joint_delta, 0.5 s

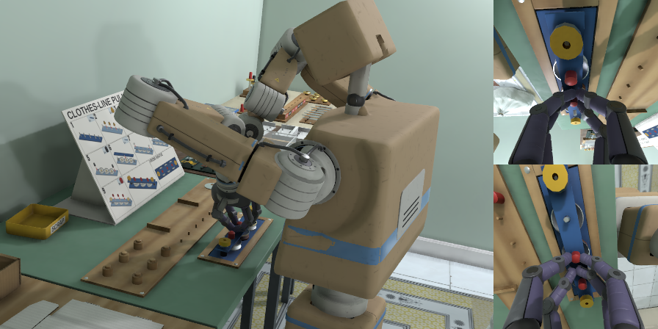R joints 129 -11 -110 109 -53 24 35, 277 -8 45, 0 0 -100, -100 6 0, 9, tips 0 -13 145, 0 13 145. L joints 114 15 -104 134 -51 -9 38, 276 21 42, 9 -43 -90, 98 19 1, 0, tips 0 8 143, 0 -6 144. Torso joints 373. Base. Camera -325 1147 635, 44 -84 -32, -87 -49 9

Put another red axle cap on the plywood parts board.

R507503506501498507501491t500529483i500461473 L486495490494501496492500t500499501i500502500 B500500500
